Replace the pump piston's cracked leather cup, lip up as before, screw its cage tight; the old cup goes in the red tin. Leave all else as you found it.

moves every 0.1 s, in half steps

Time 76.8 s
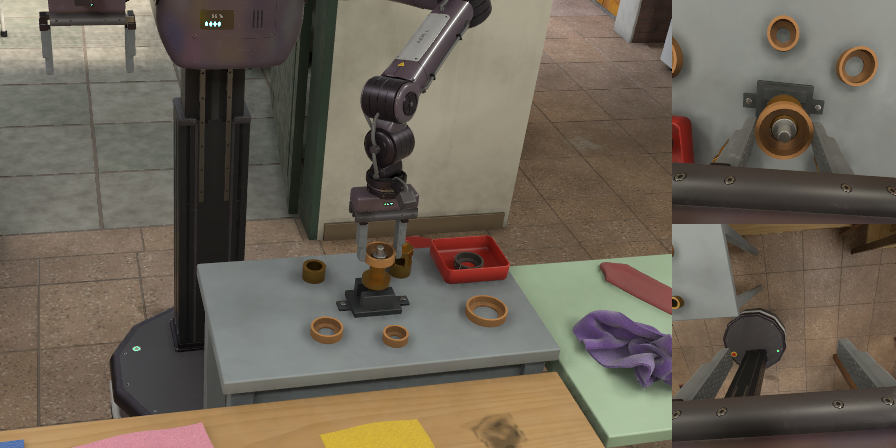C532 R423668611500600500403500474110e380599674 L545749615502600492403500474055e574650682

hold
L499500504
hold
L500500503
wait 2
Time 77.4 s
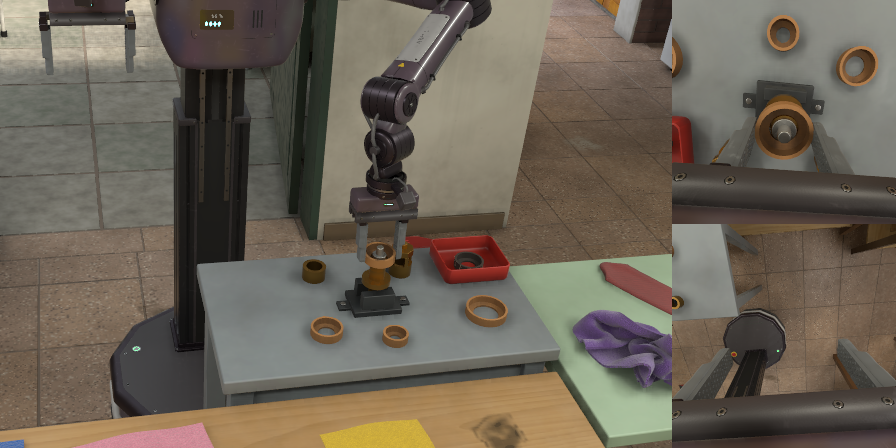C532 R423668611500600500403500474110e380599674 L545749615502600491403500474055e574650682

L498506503
L498516503
L500524503
L500528503
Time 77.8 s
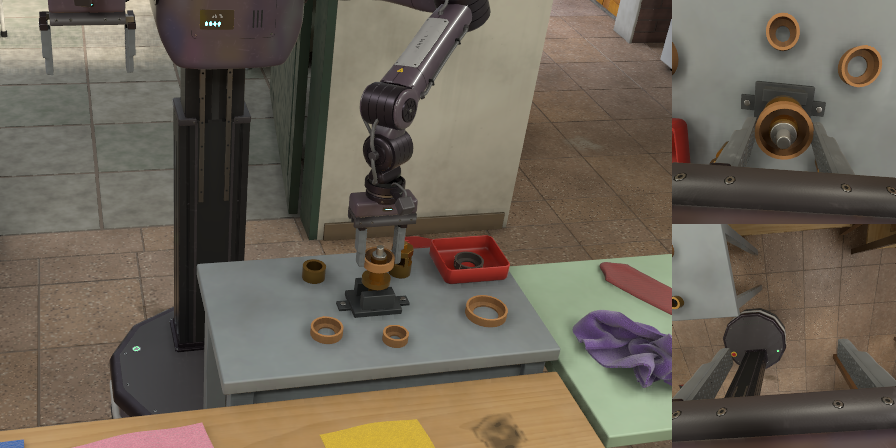C532 R423668611500600500403500474110e380599674 L545753615502600491403500474055e574652682

L500528503
L500526503
L500520503
L499512502
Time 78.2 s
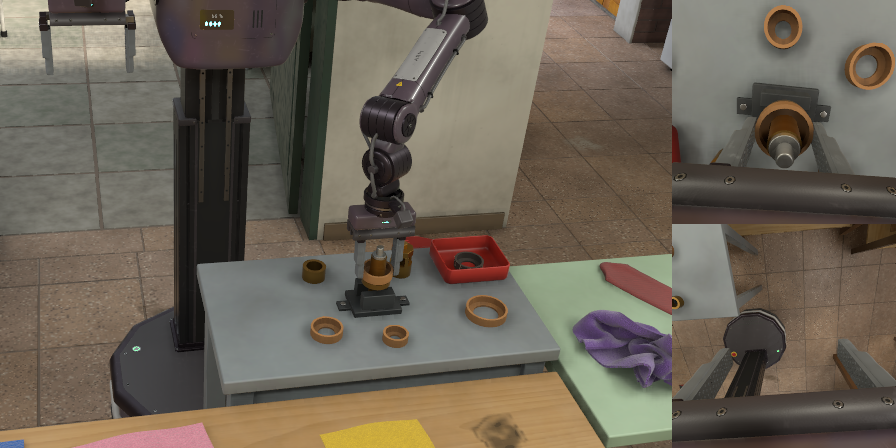C532 R423668611500600500403500474110e380599674 L545758615502600492403500474055e573655681

L498506503
L499504504
hold
hold
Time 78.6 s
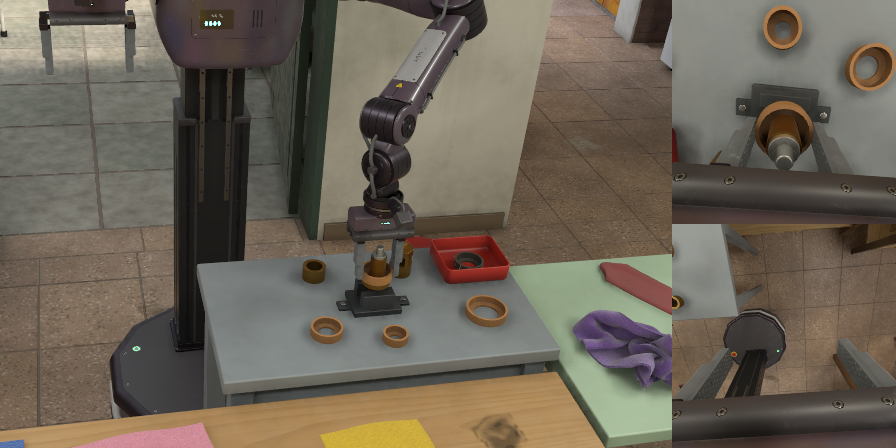C532 R423668611500600500403500474110e380599674 L545759615502600491403500474055e573655681

L500498500500500500500
hold
hold
L499498504
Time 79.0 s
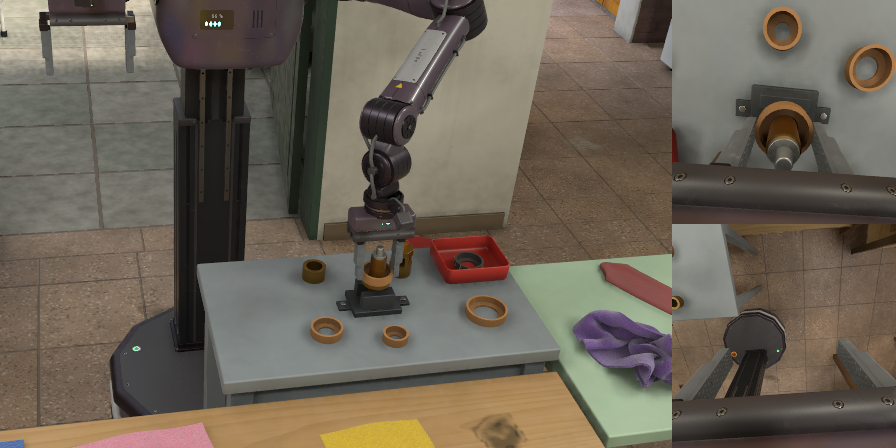C532 R423668611500600500403500474110e380599674 L545759615502600491403500474055e573655680

L499498504500500500518
hold
hold
hold
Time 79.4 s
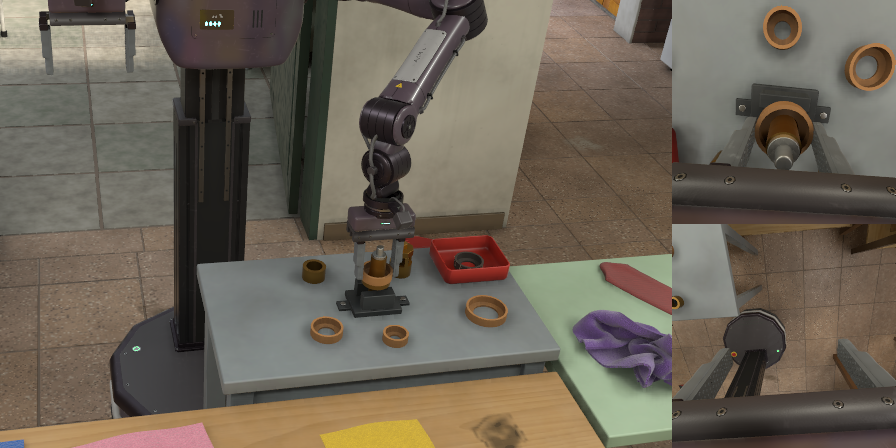C532 R423668611500600500403500474110e380599674 L545759615502600491403500474057e573655681

hold
hold
hold
L499486504506500502500
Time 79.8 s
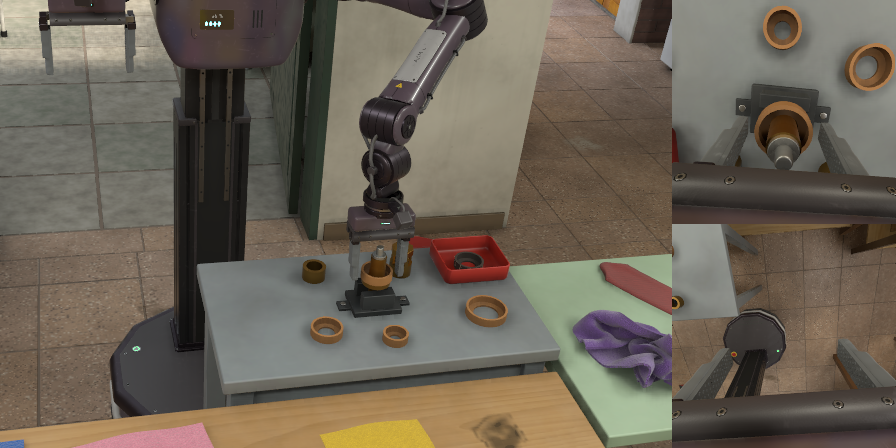C532 R423668611500600500403500474110e380599674 L545759615502600492403500474073e573655681

L498466509516500505500
L500442507515500503500
L499422504506502502493
L491426508
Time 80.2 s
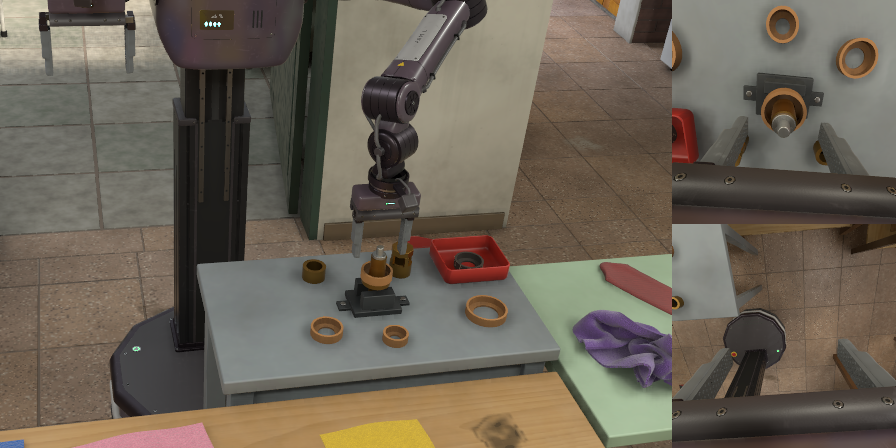C532 R423668611500600500403500474110e380599674 L545745616500600499403500475073e572650680

L481444516
L461476529
L440508540
L430536548
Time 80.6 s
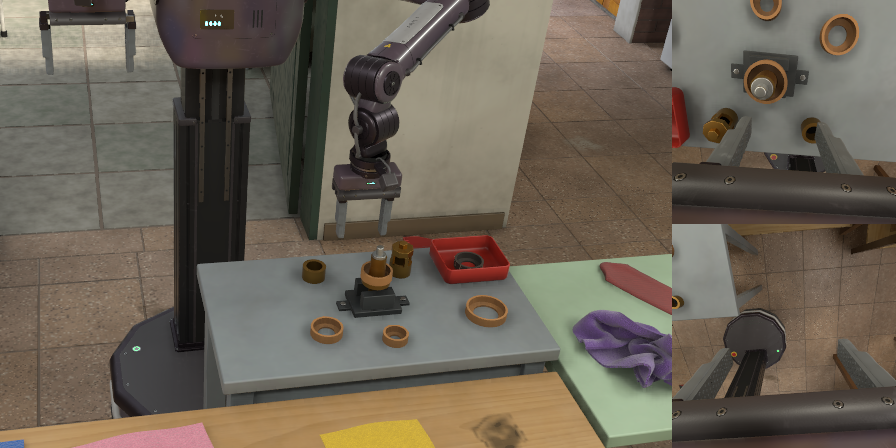C532 R423668611500600500403500474110e380599674 L534742623500600500403500475066e573647682

L426548550
L431556546e481526479
L440562540
L457564531500500500500
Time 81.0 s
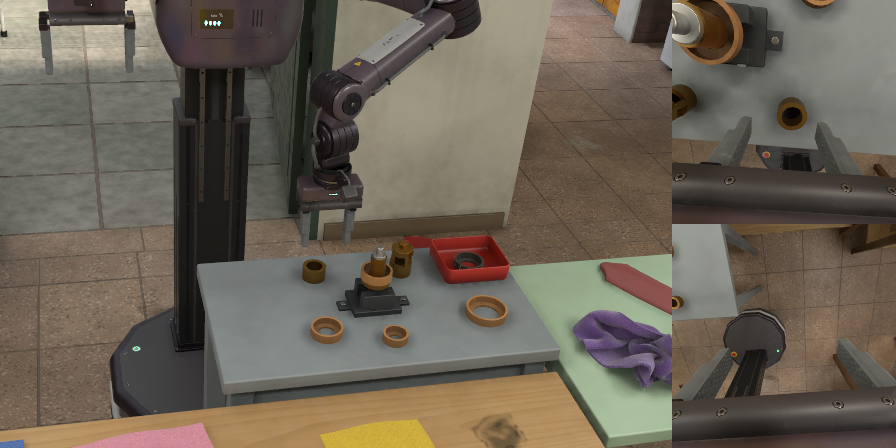C532 R423668611500600500403500474110e380599674 L520756632500600500403500475066e570653678

L473560520
L487546510
L495532506
L499518504
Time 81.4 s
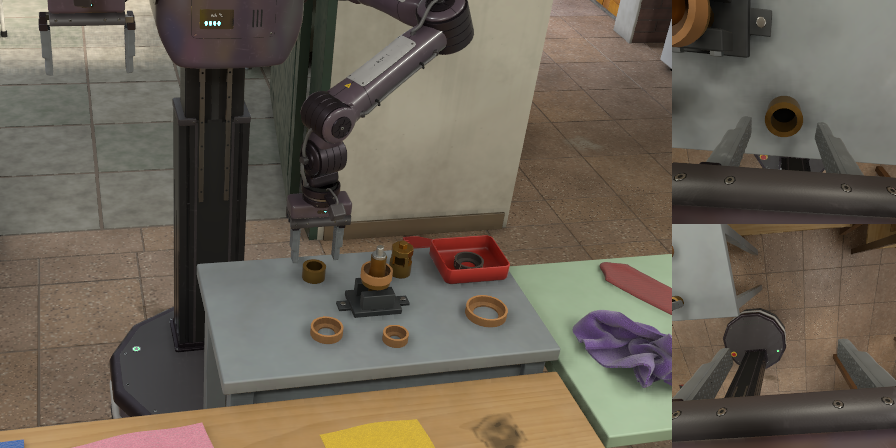C532 R423668611500600500403500474110e380599674 L517765633500600500403500475066e567660675

hold
hold
L502512501
L502524501500500500485
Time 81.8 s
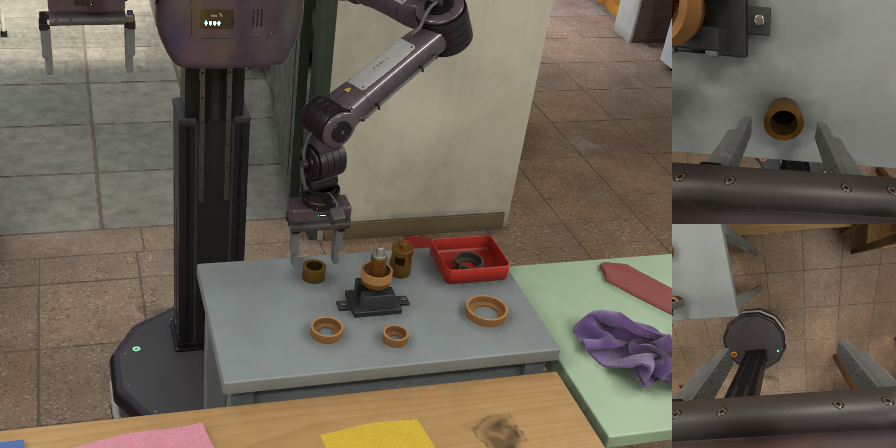C532 R423668611500600500403500474110e380599674 L517768634500600500403500475066e567661675

L502524501
L500518500
hold
L502502504
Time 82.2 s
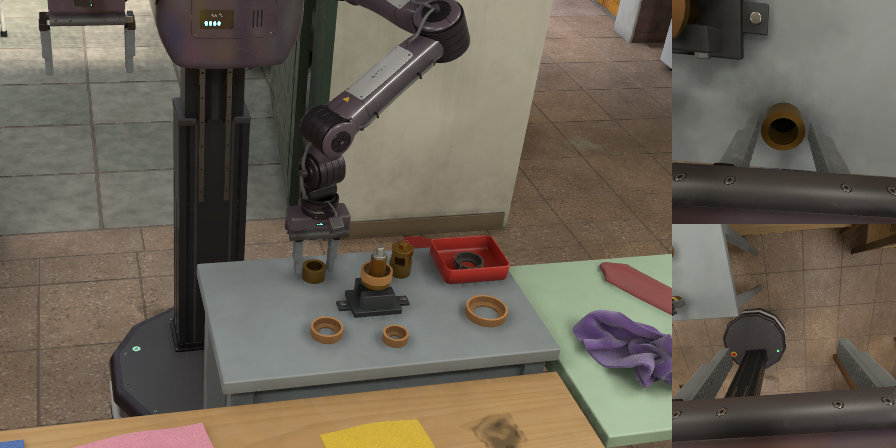C532 R423668611500600500403500474110e380599674 L517771633500600500403500475051e566663674

L502498504500500500487
hold
hold
hold
L500498500500500500494
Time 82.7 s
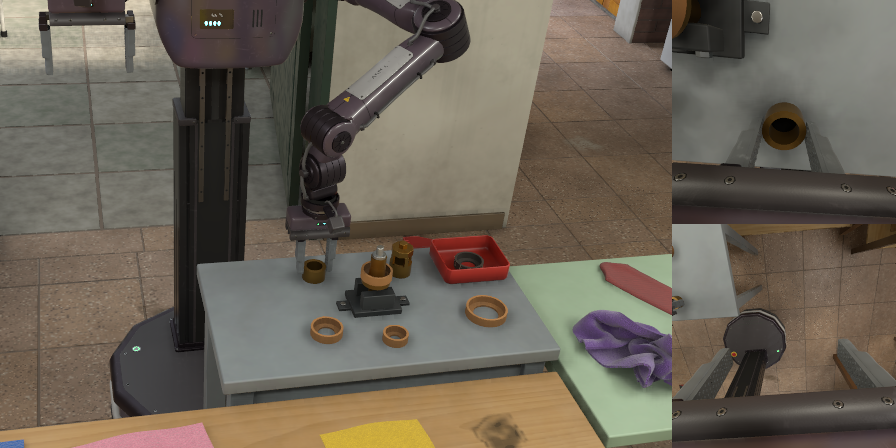C532 R423668611500600500403500474110e380599674 L517771633500600500403500475043e566663675

hold
L500498503
hold
hold
L500476503
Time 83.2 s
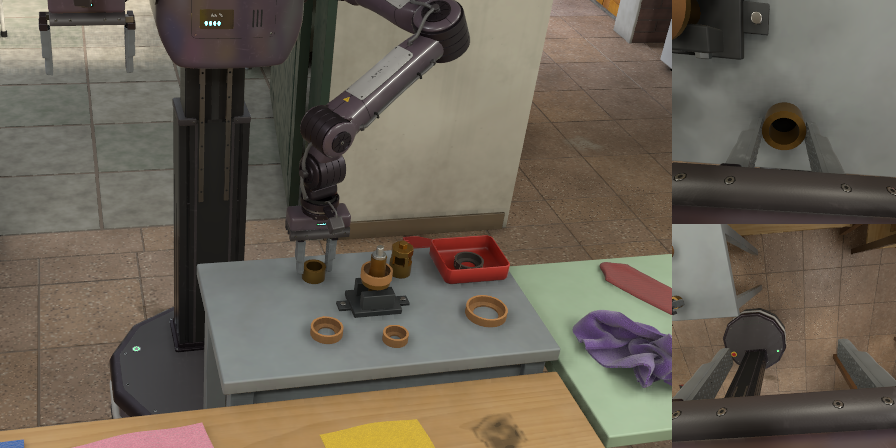C532 R423668611500600500403500474110e380599674 L517771633500600500403500475043e566663674

L502448501
L507422498e511454508
L515406493
L533406482
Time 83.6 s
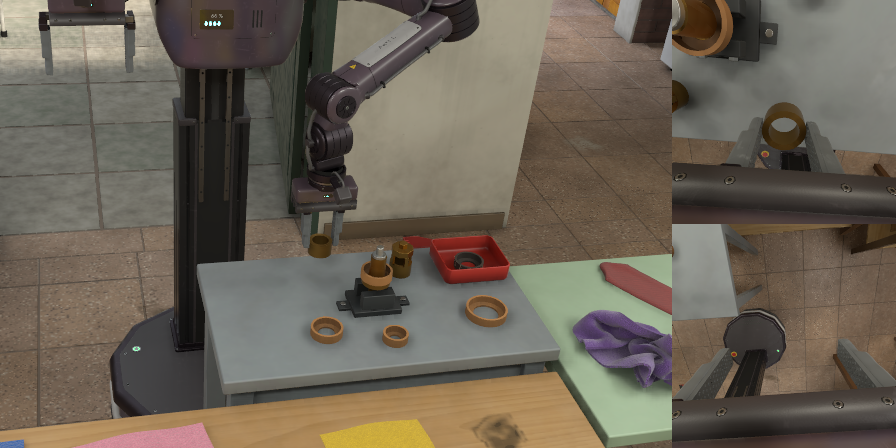C532 R423668611500600500403500474110e380599674 L520753632500600500403500475043e569654677

L551416468
L566428457
L573442455
L572454453
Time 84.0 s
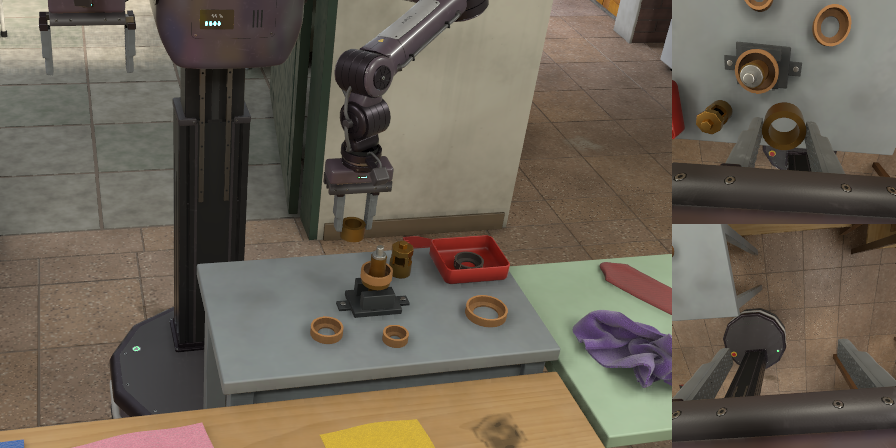C532 R423668611500600500403500474110e380599674 L535738622500600500403500475043e572646681

L565468459e491474498
L553492469e484480491
L537514477e486494489
L517526490e490512487
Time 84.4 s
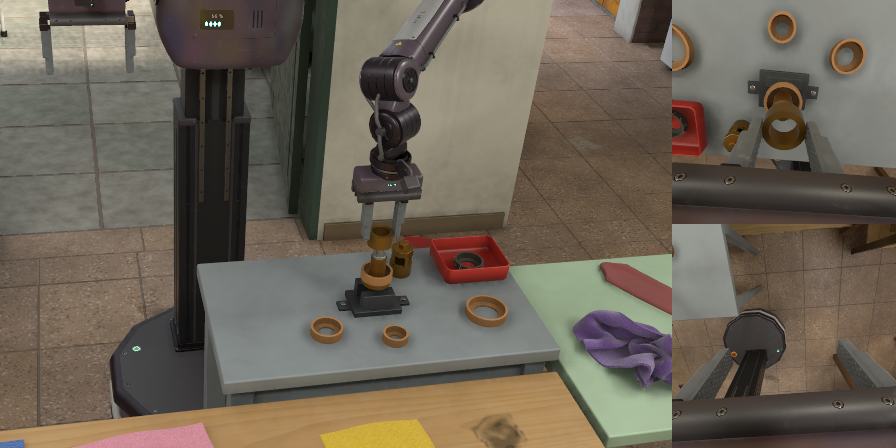C532 R423668611500600500403500474110e380599674 L545739615500600500403500475043e570643681

L506524499e494516491
L500514503
hold
hold
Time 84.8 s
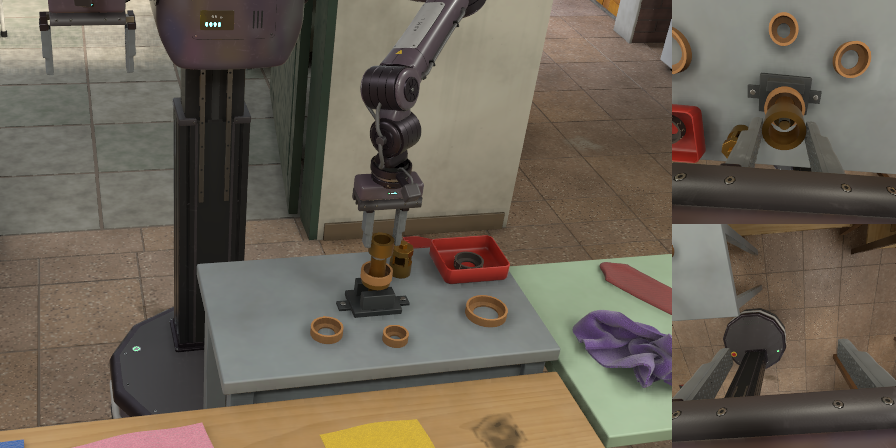C532 R423668611500600500403500474110e380599675 L545741615500600500403500475043e570645680

hold
L499504504
L499512504
L500512503
